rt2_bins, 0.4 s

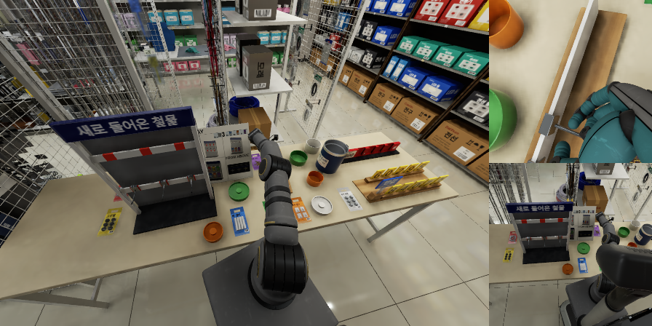R 540 -361 81, 27 -80 -53, -63 26 -73, 9, tips 15 24 91, 15 55 91, 5 37 63. Base. Camera 11 121 764, 61 -32 -73, -46 -89 0

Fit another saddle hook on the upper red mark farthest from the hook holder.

0 125 129 121 128 128 128 227 128 128 128 128 128 128 128 128 128 128 128 128
